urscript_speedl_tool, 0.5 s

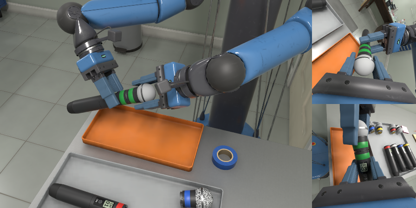R -97 516 538, 47 68 -57, -34 -46 -82, 35. L -38 493 531, -77 55 31, -11 -61 79, 47. Camera 645, 0 70 71, 100 0 0

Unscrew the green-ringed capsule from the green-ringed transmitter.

speedl(in_tool([-0.001, 0.000, 0.000, 0.00, 0.00, 0.00]), a=5) # right
rq_move(186) # right
speedl(in_tool([0.000, 0.001, 0.006, 0.00, 0.01, 0.00]), a=5) # left
rq_move(86) # left
